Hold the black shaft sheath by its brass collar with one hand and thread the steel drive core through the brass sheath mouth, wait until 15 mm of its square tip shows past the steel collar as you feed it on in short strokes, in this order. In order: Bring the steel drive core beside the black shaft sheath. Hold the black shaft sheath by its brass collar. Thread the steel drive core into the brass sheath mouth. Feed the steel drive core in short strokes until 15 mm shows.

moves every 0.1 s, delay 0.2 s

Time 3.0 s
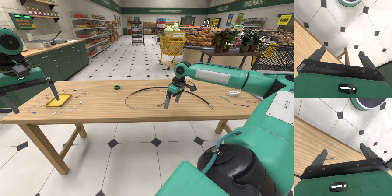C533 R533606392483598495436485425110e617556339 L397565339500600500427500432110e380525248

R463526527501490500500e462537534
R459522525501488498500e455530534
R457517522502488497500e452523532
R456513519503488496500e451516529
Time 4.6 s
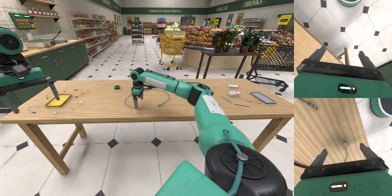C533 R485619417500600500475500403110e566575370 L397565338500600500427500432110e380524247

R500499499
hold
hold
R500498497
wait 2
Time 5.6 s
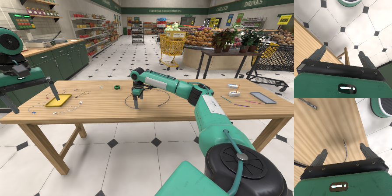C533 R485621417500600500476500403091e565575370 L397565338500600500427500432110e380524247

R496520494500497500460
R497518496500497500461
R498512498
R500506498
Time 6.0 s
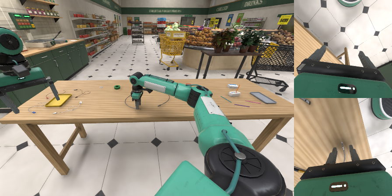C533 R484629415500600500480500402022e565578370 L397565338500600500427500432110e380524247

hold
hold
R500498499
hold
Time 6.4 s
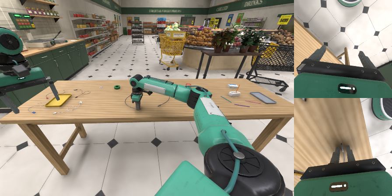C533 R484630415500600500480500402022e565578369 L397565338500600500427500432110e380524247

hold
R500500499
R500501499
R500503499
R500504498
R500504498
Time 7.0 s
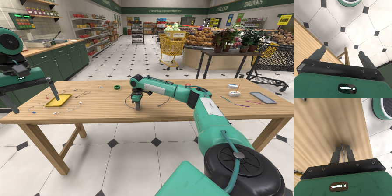C533 R484631416500600500480500402022e565579369 L397565338500600500427500432110e380524247

R500499499
hold
hold
R500499498
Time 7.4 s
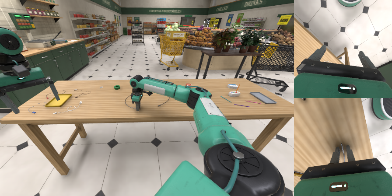C533 R484631416500600500480500402022e565579369 L397565338500600500427500432110e380524248

hold
hold
R500499498500500500478
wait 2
R500499499
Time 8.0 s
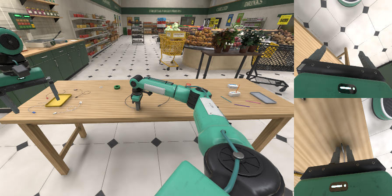C533 R484631415500600500480500402003e565579369 L397565338500600500427500432110e380524247

hold
hold
R500492499500495500500 L507504503500497497460
R500485498500489500500 L515510508499493494460
R498480496500485500500 L522516514498489491460
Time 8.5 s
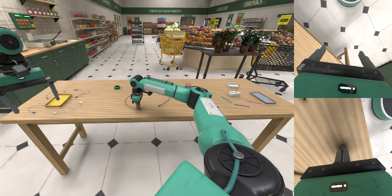C533 R484630415500600499482500402003e565579370 L398566339501600500428501431098e380525248

R496478493500482500500 L526518517498486490460
R493480486500480500500 L529519519498486489466
R490486480500480500500 L529519518498486488500e513518521
R488491477500481500500 L529519518498485488500
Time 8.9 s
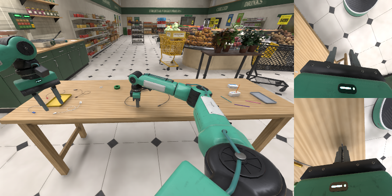C533 R482622413500600500507500400003e565576370 L408573346515599498442507419030e384532256

R488493477500480500500 L528519519498485489500
R488495476500480500500 L529520519498486489500
R487496476500480500500 L528519519498486488500
R487497476500481500500 L528518519498486488500
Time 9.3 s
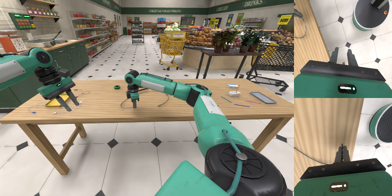C533 R477619404500600500535500406003e564576370 L420582355532595499462512408030e389540263

R488496476500481500500 L528519519498485488500e513520515
R489497477500482500500 L529519520498485489500
R490497480499483501500 L528518520499486489500
R492498484499486500500 L528518520499486488500
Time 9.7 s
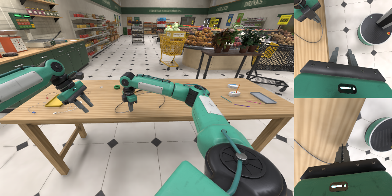C533 R472619394500600501559500419003e562576370 L432590364547588504484513402030e394548269

R494498488500490500500e496498501 L528518520498485488500
R497498492 L528518520498485489500
L528519519498486489500
L527520517498486489500
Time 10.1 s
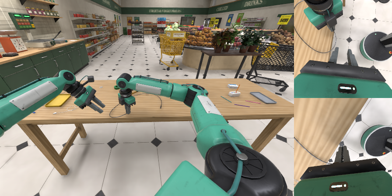C533 R470619389500600500571500429003e560576371 L444598373559579513508510401030e399557273

L526520516498486489500e511521505
L524519514499486489500
L522518511499488490500
L518516507499490492500
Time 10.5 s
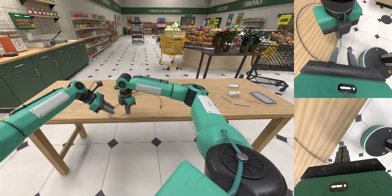C533 R470618389500600500571500429003e560576371 L455607381568570523528504404030e402566275

R499498499500499500500 L513511504500493495500
L506505501500496497500
R500499498 L502501499
hold
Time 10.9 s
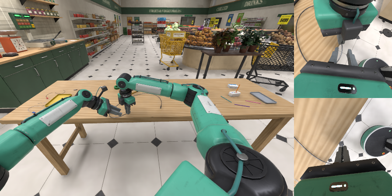C533 R470618389500600500571500430003e560576371 L461612383571564529538500408030e403572275

hold
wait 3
L500497497
hold
L499498497
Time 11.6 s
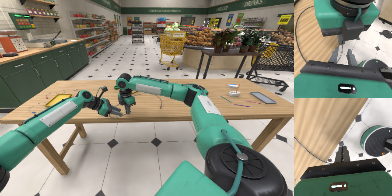C533 R470618389500600500571500430003e560576371 L461612383571564530539500408030e403572275

hold
hold
hold
hold
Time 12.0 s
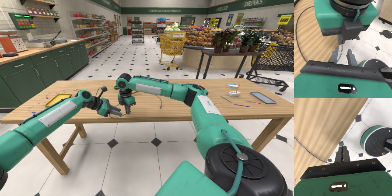C533 R470618389500600500571500430003e560576371 L460612383571564530539500408030e402572275

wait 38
L504506500
L508513502
L508518502
L504517501
L502511499
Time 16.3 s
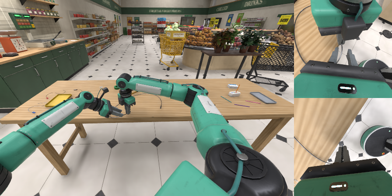C533 R470618389500600500571500430003e560576371 L462616384571564529539500408030e405575276

hold
hold
L500499498500501501470
hold
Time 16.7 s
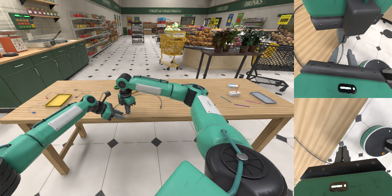C533 R470618389500600500571500430003e560576371 L463620384571564530539500408030e406577276

L500498499500500500500
hold
hold
hold
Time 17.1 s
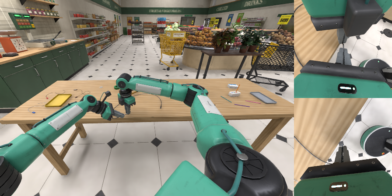C533 R470618389500600500571500430003e560576371 L463620385571565529538500408003e407577277

R500499499500500500527
hold
hold
L500499498
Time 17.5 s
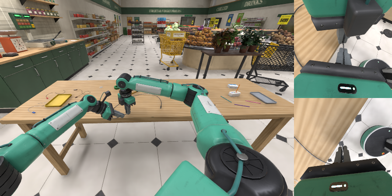C533 R470618389500600500571499430030e560576371 L463620385571564529538500408003e407577277

R504495503502500499500
R512489512504498498500
R515486526507496497500
R512488540509495496500
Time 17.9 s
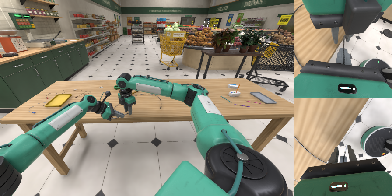C533 R472617392502600502572500431030e561575371 L463620385571564529538500408003e407577277

R506493549510495494500
R501498552510495494500
R498500553510495494500
R497500554511494494500
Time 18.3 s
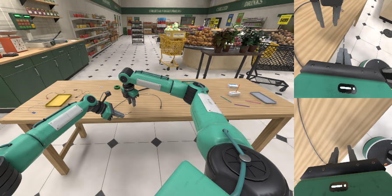C533 R475614411508599515577504436030e558572371 L463620385571564529538500408003e407577277

R496500553511494494500e473493503
R496501553511494494500
R496499555511494494500
R496500554511494494500
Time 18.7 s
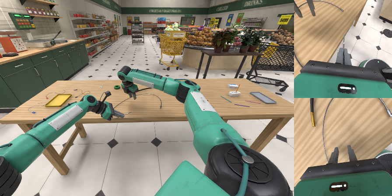C533 R473615437515594531583505444030e547570373 L463620385571564529538500408003e407577277

R495499553512494495500
R495500552512494495500
R496502550511494495500
R496506545510495495500
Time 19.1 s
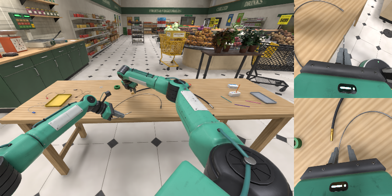C533 R471615460519587546588506452030e533569372 L463620384571564529538500408003e407577277

R497511532509496495500
R498516515507496496500
R500515504505497498500
R501508500
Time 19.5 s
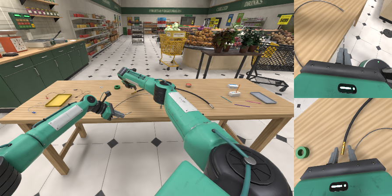C533 R471620471521581554590505457030e521571370 L463620384571564529538500408003e407577277

hold
R500498497501500500500
hold
R501499498
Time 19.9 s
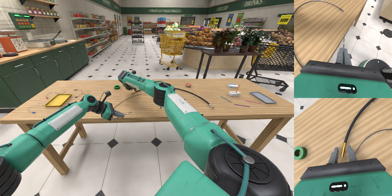C533 R470622472521580557591506458030e521573370 L463620384571564529538500408003e407577277

hold
R500499498
R500503500
R501508501
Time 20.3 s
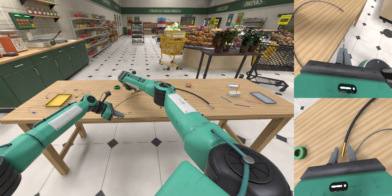C533 R471623472521580557591506458030e521573370 L463620384571564529538500408003e407577277

R501512501500501500500
R501511500
R500506498
hold
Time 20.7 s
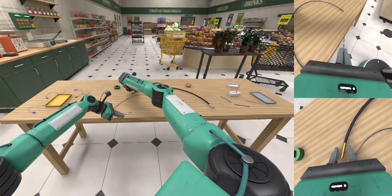C533 R471627473521580556590506457030e518575369 L463620384571564529538500408003e407577277

hold
hold
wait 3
R501497496
hold
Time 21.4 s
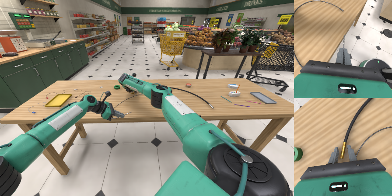C533 R471628473521580557590506457030e518576369 L463620384571564529538500408003e407577277

hold
hold
R500499498
R500501497
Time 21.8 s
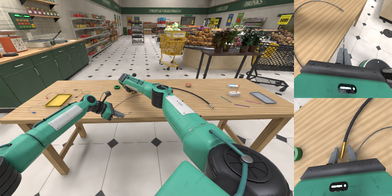C533 R471628473521580557590506457030e519575369 L463620384571564529538500408003e407577277

R500503497
R501503498
R501503498
R501498497
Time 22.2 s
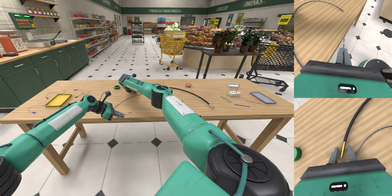C533 R471629473521580557590506457030e518576369 L463620385571564529538500408003e407577277

hold
hold
hold
R500498498
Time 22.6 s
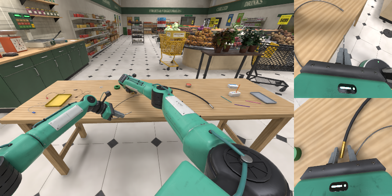C533 R471629473521580556590506457030e518576369 L463620384571564529538500408003e407577277

hold
R501498498500500500470
hold
hold
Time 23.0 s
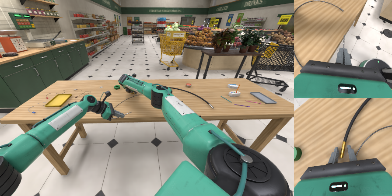C533 R471629473521580556590506457017e518576369 L463620384571564529538500408003e407577277

hold
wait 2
R500490494500501500500
R500482489
R501477480501502500500
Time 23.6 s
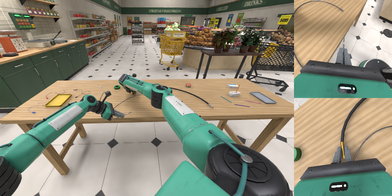C533 R471629473522580556590506457011e518576369 L463620385571564529538500408003e407577277

R503480470501503500500
R504486463500503500500
R503494461499503500500
R503499460499504500500
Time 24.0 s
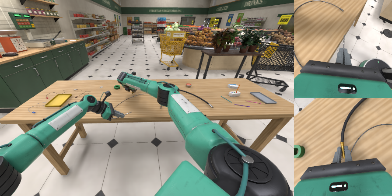C533 R472621463524579556589506454011e532573372 L463620384571564529538500408003e407577277

R502502462500504500500
R503507466500503500500
R502513473500503500500e506504500
R502516485500503500500e498505500
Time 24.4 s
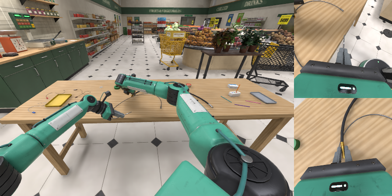C533 R473622448526580555586506450011e541575372 L463620384571564529538500408003e407577277

R500515493500502500513
R500509497
hold
R500499499
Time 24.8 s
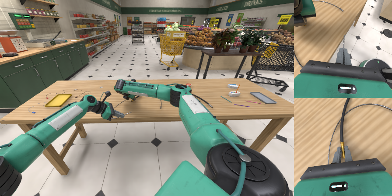C533 R473628443528580554585506447024e542577372 L463620385571564529538500408003e407577277

R500498499499500500500
R500498499494500503500
R499498498489499506500
R500498497485499507500
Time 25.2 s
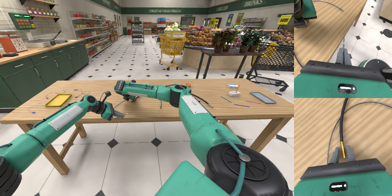C533 R473629443527581553585506447024e542577372 L463620385571564529538500408003e407577277

R500499497483499508500
R499499497483499509500
R499500497483500509500
R499500497483500509500
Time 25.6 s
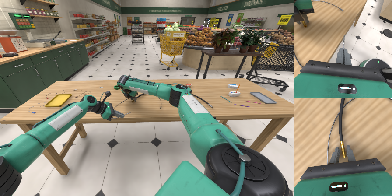C533 R473629442517593533585503447024e541577372 L463620385571564529538500408003e407577277

R499501497483500509500
R500500497485500508500
R500500497487500506500
R500499497493500504500
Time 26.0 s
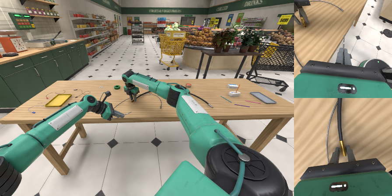C533 R472629442503600507585501447024e537577372 L463620384571564529538500408003e407577277

hold
R501498498500500500500
hold
hold
